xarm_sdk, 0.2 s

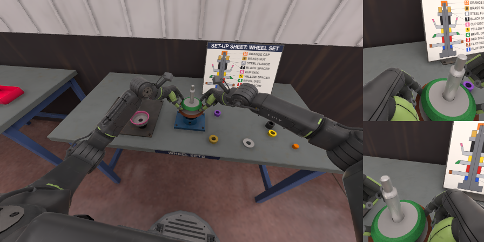R 587 2 925, -2 61 -79, 100 4 0, 29, tips 15 17 124, 15 78 125, 6 44 74, -10 40 66, -21 39 59. L 584 92 924, 2 -61 -79, -100 -3 0, 29, tips 15 -16 124, 14 -78 125, 6 -43 74, -10 -40 66, -21 -39 60. Base. Camera 102 13 1343, 66 11 -74, 17 -99 0
right.set_servo_cartesian([587.4, 2.0, 925.3, 180.0, -37.6, 92.3])
right.set_gripper_position(256)
right.move_thumb(15.1, 16.8, 124.3)
right.move_index(15.1, 77.7, 125.1)
right.move_middle(6.3, 43.9, 74.2)
right.move_ring(-9.9, 40.4, 66.0)
right.move_little(-21.3, 39.3, 59.2)
left.set_servo_cartesian([583.7, 92.1, 924.3, 179.8, -37.8, -88.0])
left.set_gripper_position(258)
left.move_thumb(15.1, -16.5, 124.2)
left.move_index(14.3, -77.9, 125.3)
left.move_middle(6.4, -43.4, 74.0)
left.move_ring(-10.0, -40.1, 66.1)
left.move_little(-20.9, -39.5, 59.7)
base.move(0.0, 0.0, 0.0)

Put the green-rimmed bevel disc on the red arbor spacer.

right.set_servo_cartesian([587.4, 1.9, 925.7, 180.0, -37.5, 92.3])
right.set_gripper_position(250)
right.move_thumb(16.2, 17.0, 124.3)
right.move_index(15.3, 77.6, 125.1)
right.move_middle(6.3, 43.9, 73.4)
right.move_ring(-10.0, 40.8, 65.7)
right.move_little(-21.0, 39.3, 59.1)
left.set_servo_cartesian([583.7, 92.0, 924.7, 179.7, -37.8, -87.9])
left.move_thumb(15.1, -15.5, 124.2)
left.move_index(15.4, -76.6, 125.8)
left.move_middle(6.5, -43.5, 73.4)
left.move_ring(-10.0, -40.2, 65.8)
left.move_little(-20.7, -39.5, 59.8)
base.move(0.1, 0.1, 0.0)
